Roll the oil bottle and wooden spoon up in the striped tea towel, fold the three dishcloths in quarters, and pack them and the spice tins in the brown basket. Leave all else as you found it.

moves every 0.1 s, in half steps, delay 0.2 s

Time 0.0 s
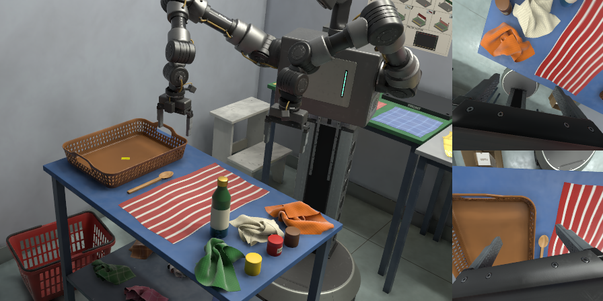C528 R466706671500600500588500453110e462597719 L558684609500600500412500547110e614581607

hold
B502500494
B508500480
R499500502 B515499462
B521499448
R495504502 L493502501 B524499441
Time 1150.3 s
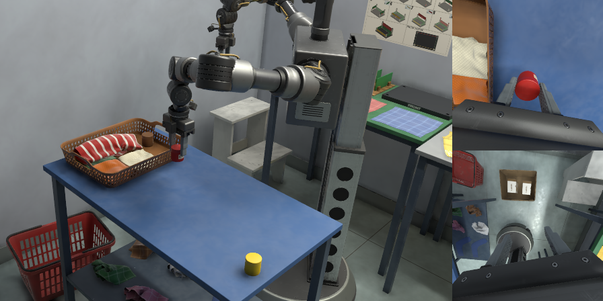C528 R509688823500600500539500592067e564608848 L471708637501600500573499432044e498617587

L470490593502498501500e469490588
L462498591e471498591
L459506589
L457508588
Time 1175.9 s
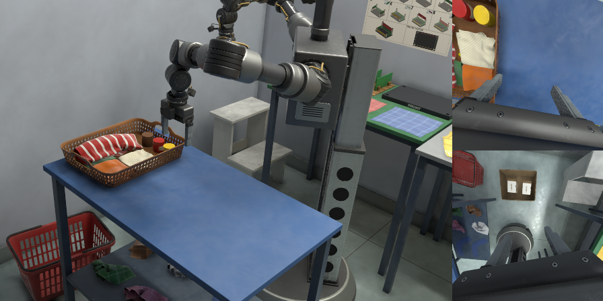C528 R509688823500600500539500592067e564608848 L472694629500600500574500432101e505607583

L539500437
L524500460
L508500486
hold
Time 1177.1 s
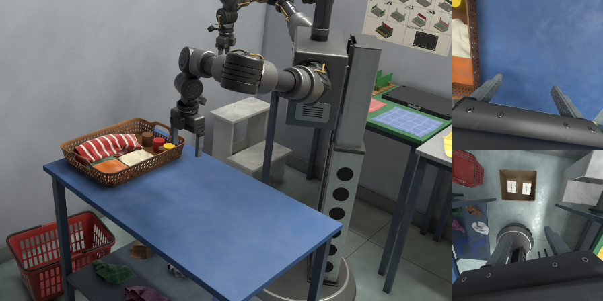C528 R509688823500600500539500592067e564608847 L480694614500600500574500432101e517611568

hold
hold
hold
hold
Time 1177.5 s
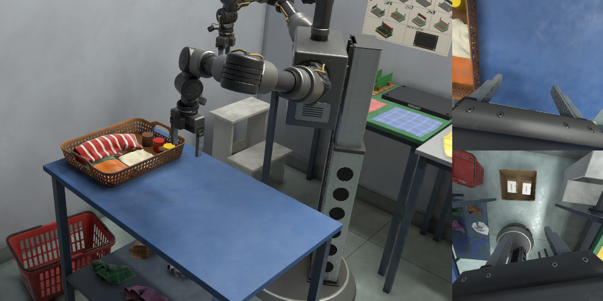C528 R509688823500600500539500592067e564608847 L480694614500600500574500432101e517611568

hold
hold
hold
hold
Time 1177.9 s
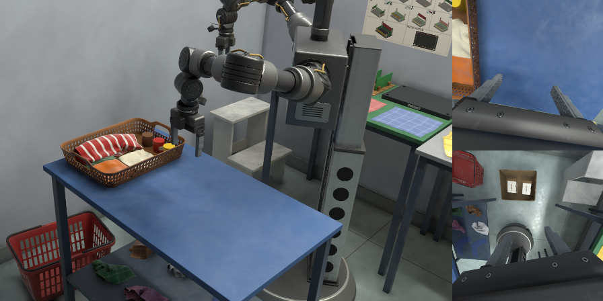C528 R509688823500600500539500592067e564608847 L480694614500600500574500432101e517611568

done
